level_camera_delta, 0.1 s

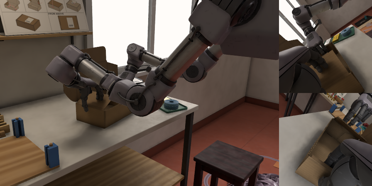R -57 424 1195, -2 100 0, -54 -1 -84, 3, tips 14 34 124, 21 52 123, 5 52 123, -12 43 56, -28 40 51. L -179 367 993, 13 97 22, -48 26 -84, 72, tips 15 -4 125, 24 -91 125, 5 -90 125, -11 -40 66, -27 -38 59. Base. Camera 472, 1 31 95, 100 -3 0

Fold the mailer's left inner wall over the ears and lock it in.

R505514497499500499497t507541478i498483491m500484491r500500500l500500500 L503513502495500503493t500497500i499505500m500505500r500500500l500500500 B500500500
